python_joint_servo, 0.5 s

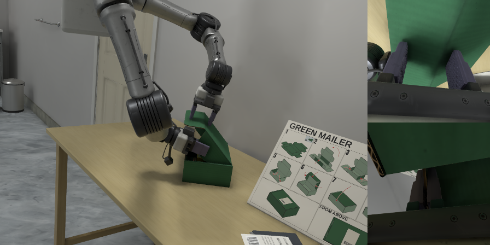R joints 25 28 -93 99 -48 -88 110, 388 -108 123, 94 -15 -29, 16 99 2, 2. L joints 75 11 -113 96 86 -69 -11, 379 -14 207, -23 3 -97, 97 -12 -23, 60. Torso joints 541. Base. Camera 159 -1278 542, 12 96 -27, 99 -9 11
right.servo_j([0.434, 0.481, -1.628, 1.720, -0.836, -1.536, 1.922])
right.gripper.move(0.002)
left.servo_j([1.314, 0.190, -1.972, 1.673, 1.496, -1.202, -0.185])
left.gripper.move(0.060)
torso.move(0.541)
base.move(0.000, 0.000, 0.000)

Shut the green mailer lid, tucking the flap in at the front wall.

right.servo_j([0.400, 0.501, -1.692, 1.832, -0.887, -1.642, 1.779])
right.gripper.move(0.019)
left.servo_j([1.314, 0.190, -1.973, 1.671, 1.495, -1.201, -0.186])
